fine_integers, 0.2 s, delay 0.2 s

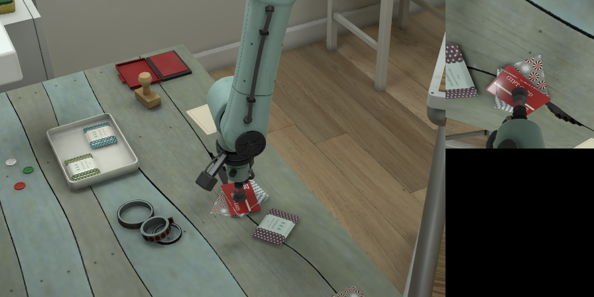R 468 -526 2, 0 0 -100, 0 -100 0, 40. Camera 1395 -155 872, -73 -31 -60, -35 93 -6
46829,-52648,223,31402,15,42,4000

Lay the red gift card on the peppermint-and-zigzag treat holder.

46894,-52625,649,31404,11,40,4000
